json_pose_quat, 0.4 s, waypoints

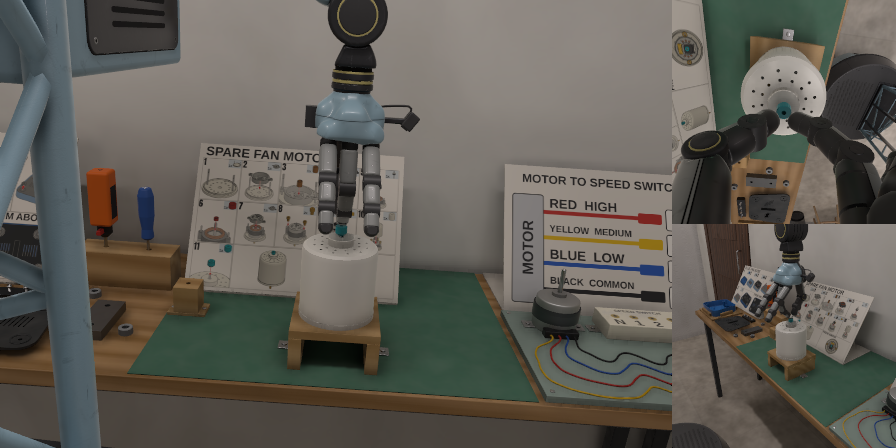R 563 -232 1029, 0 1 -100, -99 -13 0, 8, tips 0 -17 176, 30 124 158, 0 14 178, -30 124 158. Base. Camera -286 -278 1285, 95 6 -32, 9 -99 6
{"arm": {"position": [0.563, -0.232, 1.029], "rotation": [0.001, -0.752, 0.659, 0.003], "gripper": 0.008, "thumb": [0.000, -0.017, 0.176], "index": [0.030, 0.124, 0.158], "middle": [0.000, 0.014, 0.178], "ring": [-0.030, 0.124, 0.158]}, "base": [0.000, 0.000, 0.000]}

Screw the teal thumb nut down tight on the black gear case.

{"arm": {"position": [0.563, -0.232, 1.028], "rotation": [-0.001, -0.485, 0.875, 0.003], "gripper": 0.009, "index": [0.030, 0.124, 0.157], "middle": [0.000, 0.015, 0.178], "ring": [-0.030, 0.124, 0.157]}}
